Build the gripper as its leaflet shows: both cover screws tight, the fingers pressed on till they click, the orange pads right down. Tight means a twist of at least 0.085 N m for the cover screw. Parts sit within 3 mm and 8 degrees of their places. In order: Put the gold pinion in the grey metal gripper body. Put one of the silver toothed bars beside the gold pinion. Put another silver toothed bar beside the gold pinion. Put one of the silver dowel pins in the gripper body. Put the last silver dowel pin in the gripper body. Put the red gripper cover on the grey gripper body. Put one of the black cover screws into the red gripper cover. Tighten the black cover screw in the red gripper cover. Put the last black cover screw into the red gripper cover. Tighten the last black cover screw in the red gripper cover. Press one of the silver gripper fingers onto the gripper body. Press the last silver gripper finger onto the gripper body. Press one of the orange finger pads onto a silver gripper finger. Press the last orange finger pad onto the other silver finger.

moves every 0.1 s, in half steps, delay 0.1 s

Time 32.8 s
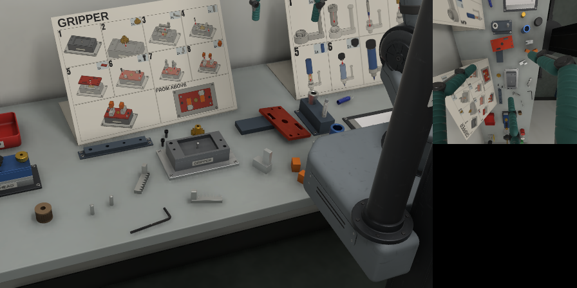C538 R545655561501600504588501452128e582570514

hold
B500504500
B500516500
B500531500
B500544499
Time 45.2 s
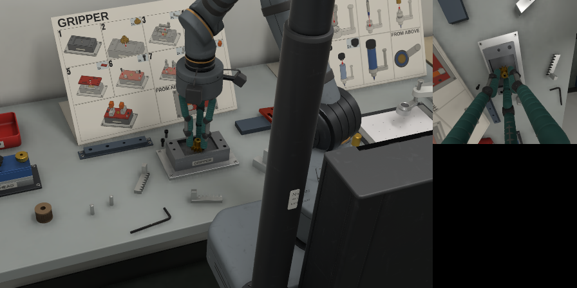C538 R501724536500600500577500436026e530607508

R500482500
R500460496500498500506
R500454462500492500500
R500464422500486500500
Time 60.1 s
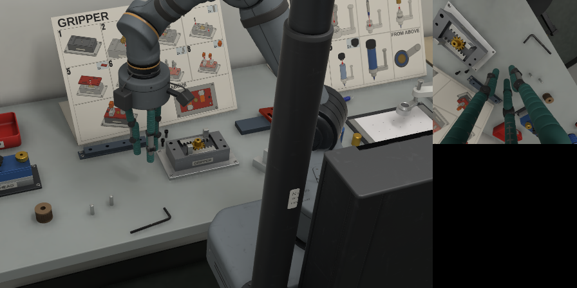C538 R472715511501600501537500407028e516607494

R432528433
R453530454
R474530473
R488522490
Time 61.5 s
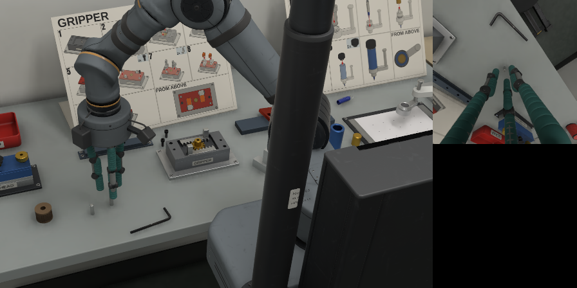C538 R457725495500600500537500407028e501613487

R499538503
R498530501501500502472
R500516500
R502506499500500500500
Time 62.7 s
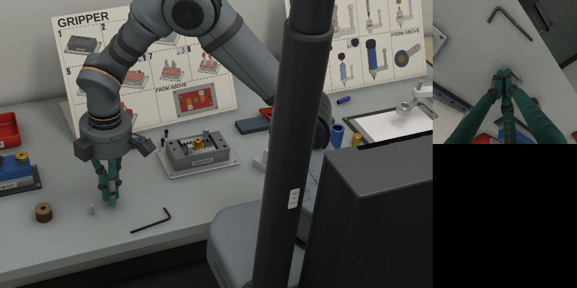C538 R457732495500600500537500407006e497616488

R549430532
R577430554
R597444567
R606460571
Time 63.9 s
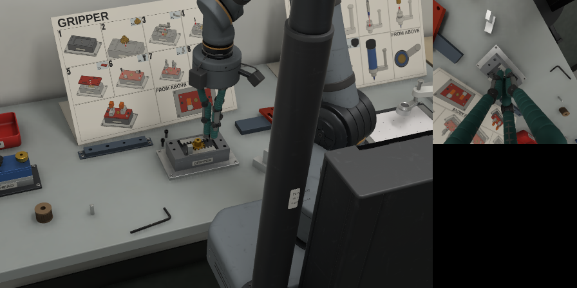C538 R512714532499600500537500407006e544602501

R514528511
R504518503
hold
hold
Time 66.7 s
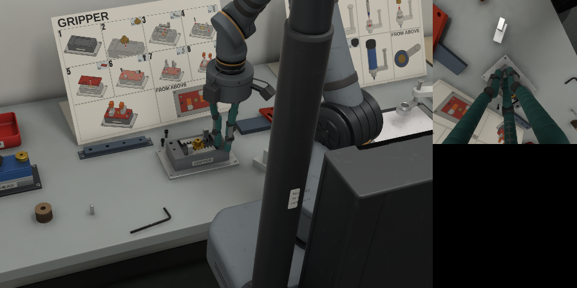C538 R517724535500600500537500407018e542606507

R478448486500500500511
R441454460
R409468440
R394484429
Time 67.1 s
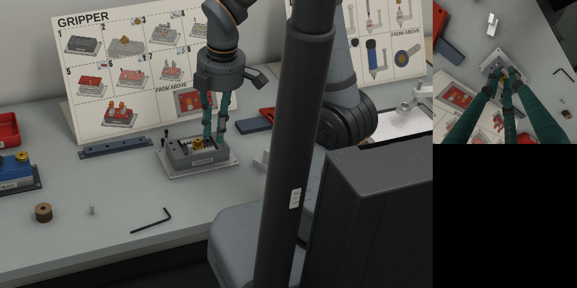C538 R509714530499600501537501407027e543602501

R393496425
R395500424
R393504425
R393508425e424520477
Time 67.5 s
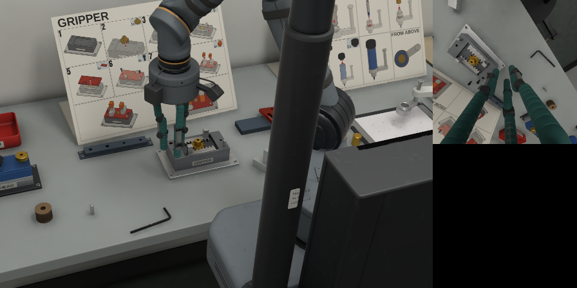C538 R486713514500600501537501407029e529602495

R393512425
R394516427
R396520428
R403528433500500500500
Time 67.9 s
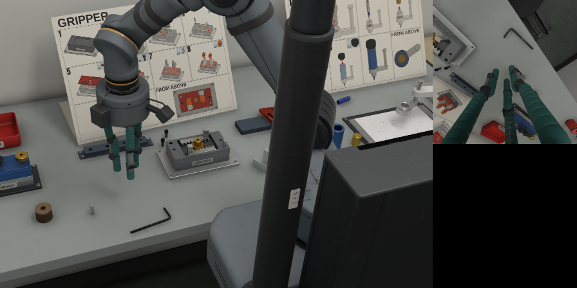C538 R463716498500600500537500407029e511607489

R423532446
R449534467
R473530486
R491520495
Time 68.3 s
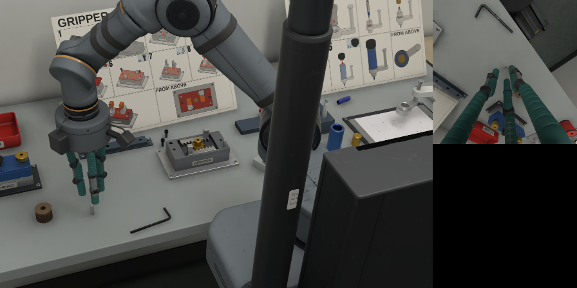C538 R448723488502600501537500407029e495614483

R500510500
hold
hold
R500500500
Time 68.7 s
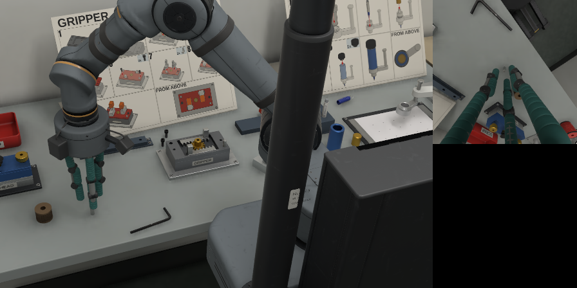C538 R447725487501600501537500407029e493615483

hold
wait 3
R499516503
R499534503499500503500
R498538501
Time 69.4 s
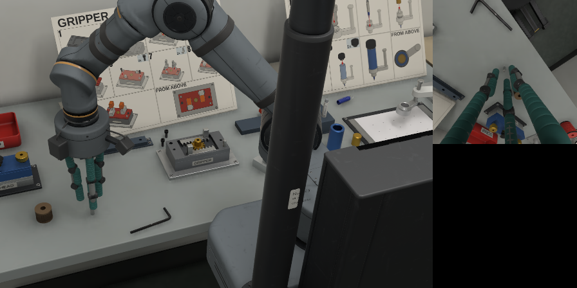C538 R447726488500600500537500407029e493616483

R500530500500500500472
R502516499
hold
hold
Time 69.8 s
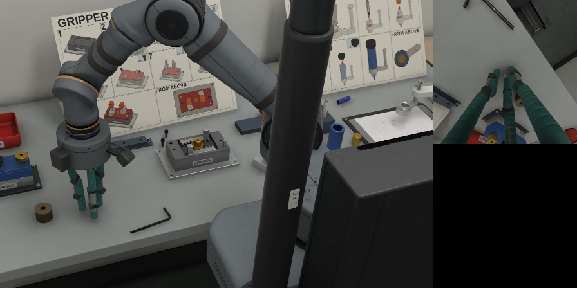C538 R447732488500600500537500407021e490619483

hold
hold
hold
hold
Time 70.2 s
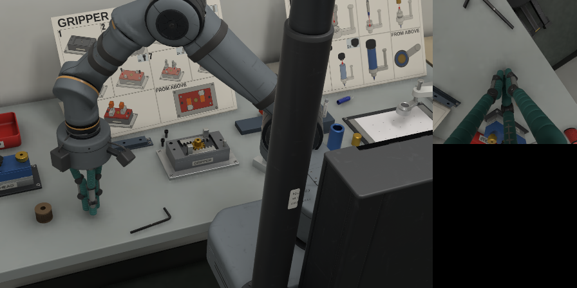C538 R447732488500600500537500407007e490619483

R501496502
R508478512
R522460527
R546456558
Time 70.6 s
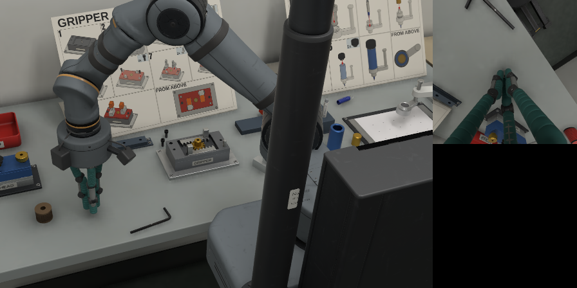C538 R448731489500600500537500407006e492618484

R565462584
R576470597
R578478598
R578482598
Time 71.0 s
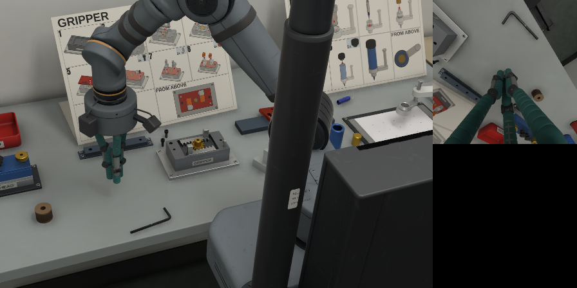C538 R461722505499600500537500407006e505611492

R577486598
R575490595500500500500
R567494588
R553498568
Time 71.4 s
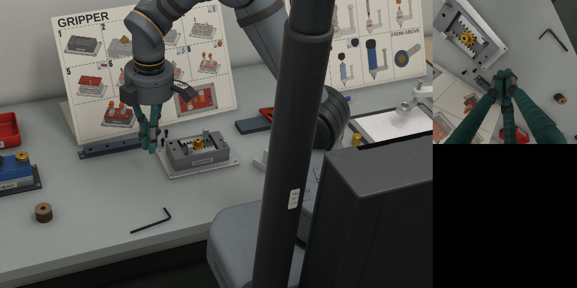C538 R477719526499600500537500407006e518609502

R535502545
R518508523
R505512506
R500508500
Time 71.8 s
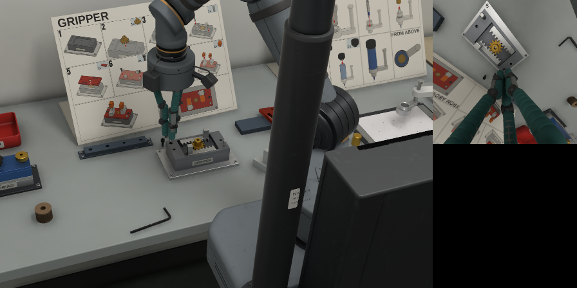C538 R486719536499600500537500407006e523610507

hold
hold
hold
hold
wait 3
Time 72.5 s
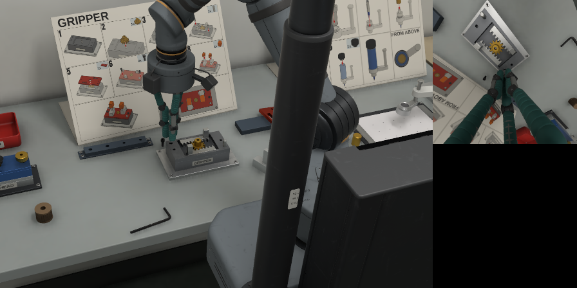C538 R486720536499600500537500407006e523610508

R500502500
R500506500
R502510499
R502510499
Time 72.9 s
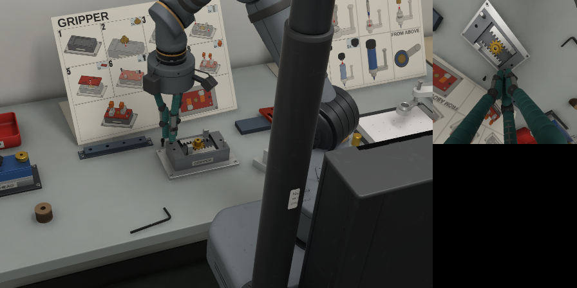C538 R486721536499600500537500407006e522611508

R500510500
R498510501
R498510501
R500508500
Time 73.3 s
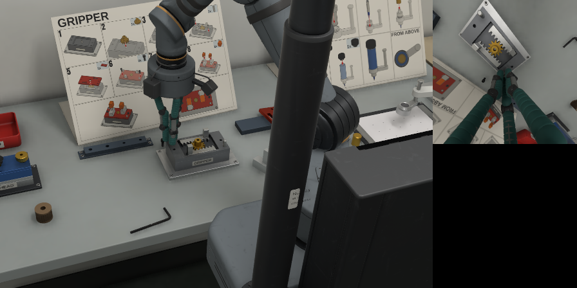C538 R486723536500600500537500407006e522611508

hold
R500504500
hold
hold
R500500500
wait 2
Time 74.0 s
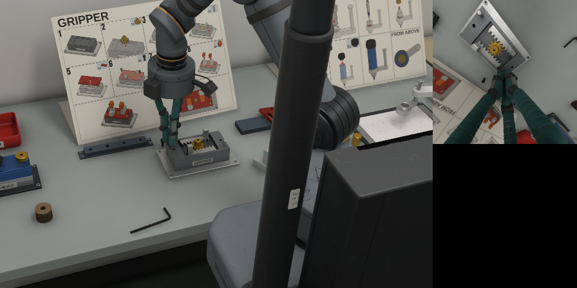C538 R486724536499600500537500407006e521612509

hold
R500500500500500500510
hold
hold
hold
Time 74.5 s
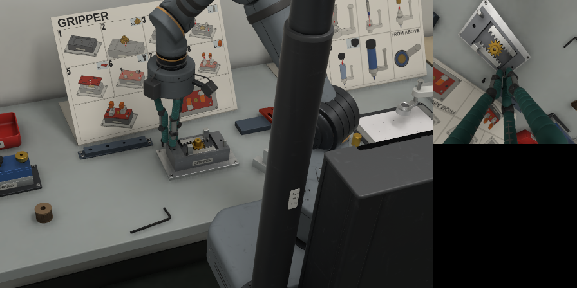C538 R486724536499600500537500407014e521612509

hold
hold
R500494500
R500476500
R510460506500502500540
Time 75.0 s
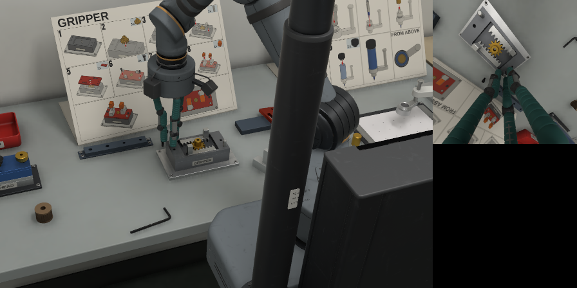C538 R486723536499600500537500407017e522611508

R534454519498506501540
R561462535499510503540
R588482549497514504540
R605498556497516504540
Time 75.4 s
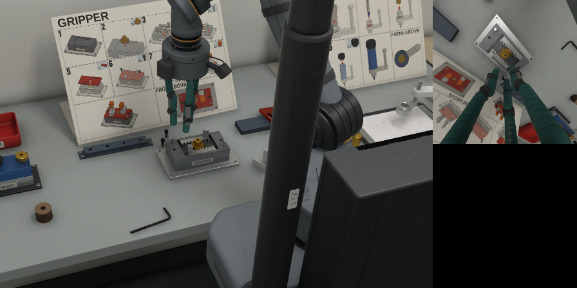C538 R495714541498600500532501405033e530607507

R609508560498516505540
R609510560498516505540
R608512559497518504540
R608516559497518504540
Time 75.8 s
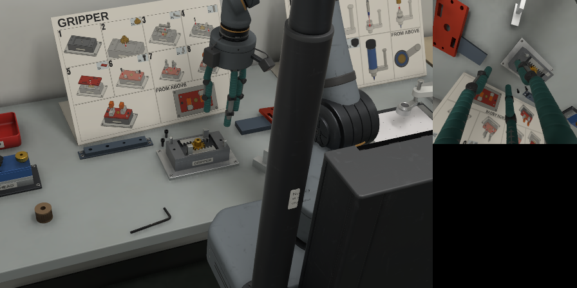C538 R519715554494600498520500402069e545607513

R606522558497518504534
R605526556497516504500
R596530551499516503500
R579534544501512502500
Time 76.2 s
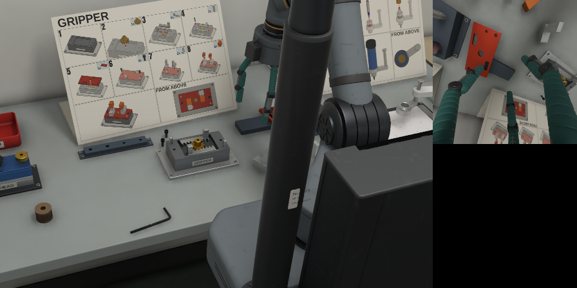C538 R542721566491599496507497400104e558612522

R552536530501508502500
R528532516
R510522506502502499500
R503512501
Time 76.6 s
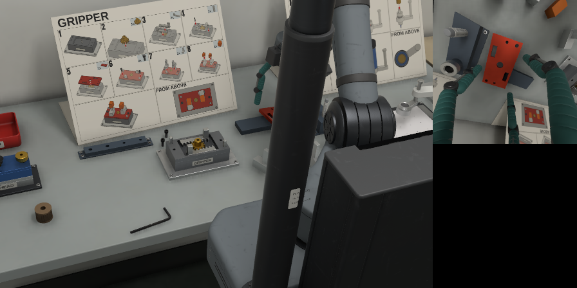C538 R552728572489599496502496400107e566617529

hold
hold
hold
hold
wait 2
